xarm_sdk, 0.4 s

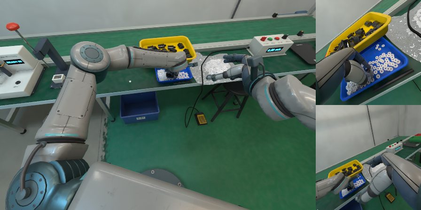R 510 -85 271, 41 70 -58, 89 -44 10, 92, tips 15 -6 122, 23 100 120, 6 101 123, -9 32 79, -18 33 70. L 688 78 19, 4 -10 -99, -90 -43 0, 0, tips 16 -41 121, 16 -64 122, 6 -34 79, -8 -30 71, -17 -31 64. Camera 117 19 573, 52 15 -84, 28 -96 0
right.set_servo_cartesian([509.5, -85.4, 270.6, 170.0, -53.6, 71.9])
right.set_gripper_position(841)
right.move_thumb(15.0, -6.3, 122.1)
right.move_index(23.4, 100.3, 120.2)
right.move_middle(5.8, 101.4, 123.0)
right.move_ring(-9.1, 31.7, 78.6)
right.move_little(-18.2, 32.5, 70.2)
left.set_servo_cartesian([688.0, 78.1, 19.3, 179.9, -6.1, -64.5])
left.set_gripper_position(0)
left.move_thumb(15.6, -40.6, 121.4)
left.move_index(15.5, -63.8, 122.1)
left.move_middle(6.3, -34.4, 79.1)
left.move_ring(-7.9, -29.6, 71.4)
left.move_little(-17.5, -31.2, 64.1)

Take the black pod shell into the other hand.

right.set_servo_cartesian([513.5, -41.4, 240.0, 148.6, -60.3, 94.0])
right.set_gripper_position(513)
right.move_thumb(15.1, 12.7, 122.1)
right.move_index(23.3, 82.2, 122.7)
right.move_middle(5.8, 84.7, 123.0)
right.move_ring(-9.1, 31.5, 77.4)
right.move_little(-17.7, 32.7, 70.3)
left.set_servo_cartesian([686.6, 74.8, 53.3, 179.7, -6.1, -64.2])
left.set_gripper_position(4)
left.move_thumb(15.6, -46.5, 119.4)
left.move_index(16.5, -58.8, 121.1)
left.move_middle(6.3, -33.7, 77.7)
left.move_ring(-8.4, -29.6, 68.9)
left.move_little(-16.6, -31.3, 63.9)
